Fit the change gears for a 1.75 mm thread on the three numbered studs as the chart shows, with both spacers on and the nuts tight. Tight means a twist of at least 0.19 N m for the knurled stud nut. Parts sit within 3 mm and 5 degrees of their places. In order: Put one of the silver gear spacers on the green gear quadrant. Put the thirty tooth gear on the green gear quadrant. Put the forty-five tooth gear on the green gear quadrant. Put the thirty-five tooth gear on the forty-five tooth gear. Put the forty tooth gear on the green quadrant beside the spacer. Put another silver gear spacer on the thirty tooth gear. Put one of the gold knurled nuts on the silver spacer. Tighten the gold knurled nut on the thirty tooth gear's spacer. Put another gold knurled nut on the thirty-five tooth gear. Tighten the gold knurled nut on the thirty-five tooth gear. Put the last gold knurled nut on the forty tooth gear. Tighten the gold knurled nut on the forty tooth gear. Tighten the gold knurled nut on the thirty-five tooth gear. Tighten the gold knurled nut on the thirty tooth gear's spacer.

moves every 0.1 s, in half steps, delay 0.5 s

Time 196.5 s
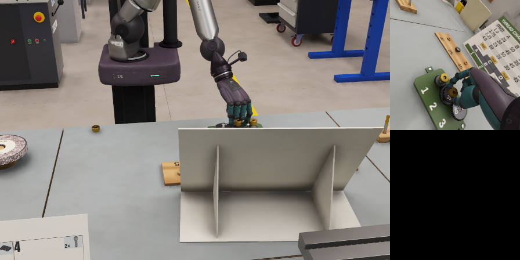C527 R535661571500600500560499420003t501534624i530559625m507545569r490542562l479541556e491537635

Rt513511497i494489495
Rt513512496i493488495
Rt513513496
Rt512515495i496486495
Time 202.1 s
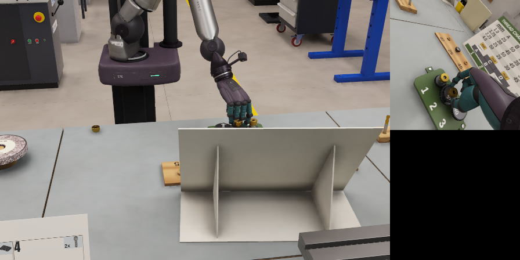C527 R535661571500600499560499420012t503528624i528565625m507545569r490542562l479541556e492537635

Rt513508498i494489495
hold
Rt513511496i494488494
Rt513512496i494488494
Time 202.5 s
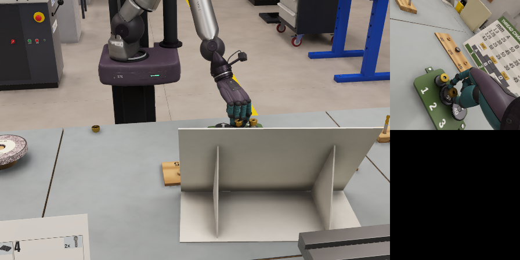C527 R535661571501600499560499420000t502536624i529558625m507545569r490542562l479541556e491537635

Rt513513495i494487494
Rt512514495
Rt511515495i497485495
Rt504499500i496501500
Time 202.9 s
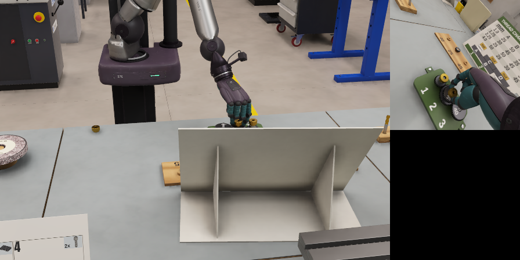C527 R535661571501600499560499420004t505533624i526560625m507545569r490542562l479541556e491537635

Rt503497500i497503500
Rt502495500i499505500
Rt499497500i502504500
Rt493499500i508501500
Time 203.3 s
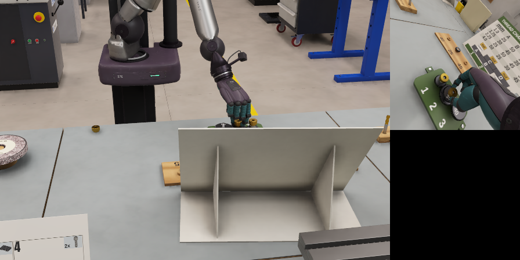C527 R535661571500600500560499420009t512530624i519563625m507545569r490542562l479541556e491537635

Rt487504500i512497500
Rt486507500i513493500
Rt492508499i508492499
Rt501511499i500490498
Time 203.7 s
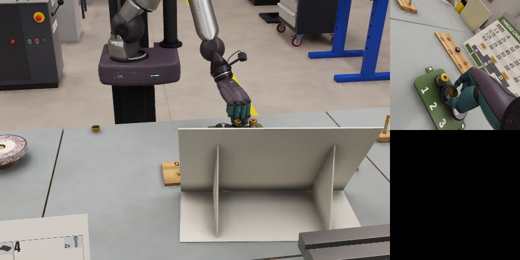C527 R535661571500600499560499420014t515526624i515566625m507545569r490542562l479541556e491537635

Rt509514498i494487496
Rt511514498i491484495
Rt513509499i494489496
Ri494489496
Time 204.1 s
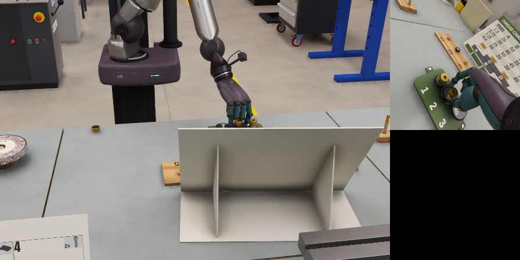C527 R534661571500600499560499420009t501529624i529563625m507545569r490542562l479541556e492537635

Rt513509498
Rt512510497i493488495
Rt513511496
Rt513513495i494487494
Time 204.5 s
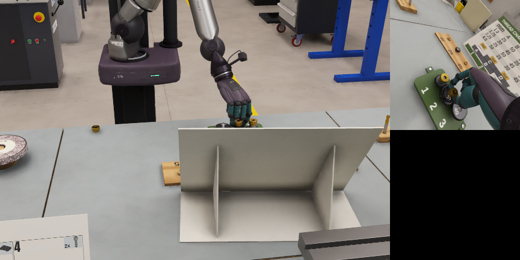C527 R535661571500600499560499420001t502535624i527558625m507545569r490542562l479541556e491537635

Ri495486494
Rt510515495
Ri498485495
Rt502499500i498502500
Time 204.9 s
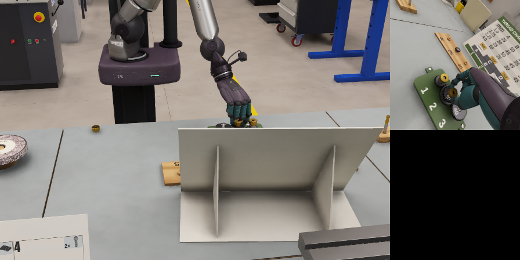C527 R535661571500600499560499420006t506532624i524561625m507545569r490542562l479541556e491537635

Rt501496500i499505500
Rt500495500i501505500
Rt495497500i505503500
Rt489501499i510499500
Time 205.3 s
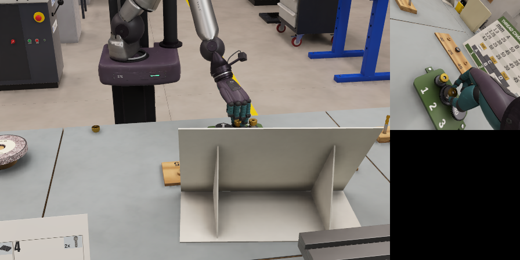C527 R535661571501600499560499420009t513529624i517563625m507545569r490542562l479541556e491537635

Rt485506499i513495500
Rt489508500i511492500
Rt497510500i504491499
Rt506513499i496488497
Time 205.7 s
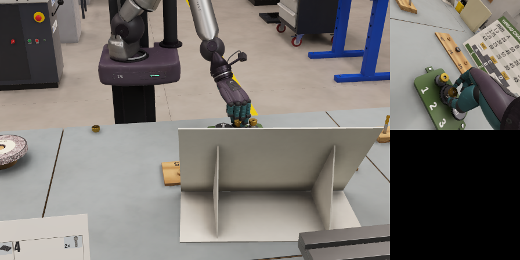C527 R534661571500600499560499420015t515525624i516567625m507545569r490542562l479541556e491537635

Rt512515498i492485495
Rt513509499i492487496
Ri494489496
Rt513508498i494489495
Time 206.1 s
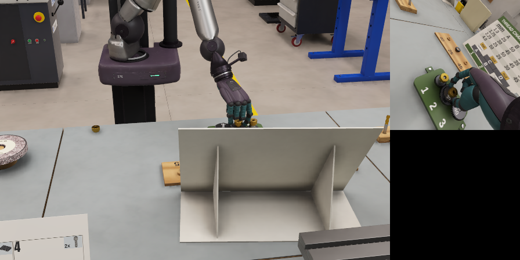C527 R535661571500600499560499420007t500531624i530561625m507545569r490542562l479541556e492537635

Rt513509497i494488495
Rt514510496i494488494
Ri494487495
Rt513513496
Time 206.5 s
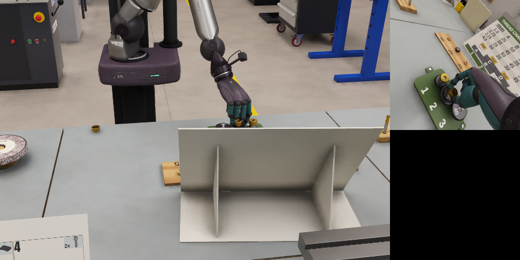C527 R535661571500600499560499420001t503536624i527559625m507545569r490542562l479541556e491537635

Rt512514496i496486495
Rt511515495i497485495
Rt504499499i496501499
Rt502496499i498504499
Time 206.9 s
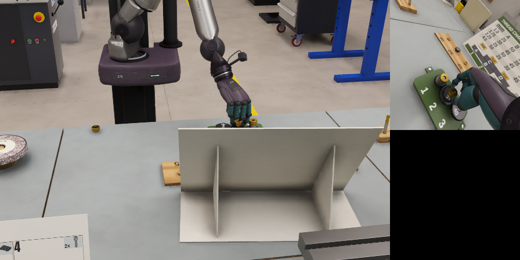C527 R535661571500600499560499420006t506532624i523561625m507545569r490542562l479541556e491537635

Rt501495500i500505500
Rt497497500i503503500
Rt491500500i509500500
Rt486505500i513496500
